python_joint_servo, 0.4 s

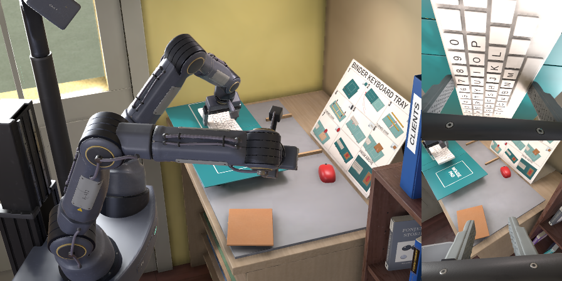R joints -15 28 -16 65 39 84 92, 541 -86 377, 7 79 -62, 100 -9 0, 44. L joints -13 39 -79 103 2 37 -114, 294 582 112, -21 42 -88, -90 -44 0, 100. Torso joints 479. Base. Camera 622 -1223 1111, -17 84 -51, 98 17 -6
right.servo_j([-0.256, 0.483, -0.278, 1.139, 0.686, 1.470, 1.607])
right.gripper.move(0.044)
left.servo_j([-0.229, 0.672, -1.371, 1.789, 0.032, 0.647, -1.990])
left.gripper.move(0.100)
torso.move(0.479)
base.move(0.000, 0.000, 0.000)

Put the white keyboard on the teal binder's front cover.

left.servo_j([-0.195, 0.663, -1.357, 1.779, 0.028, 0.638, -2.005])
left.gripper.move(0.090)
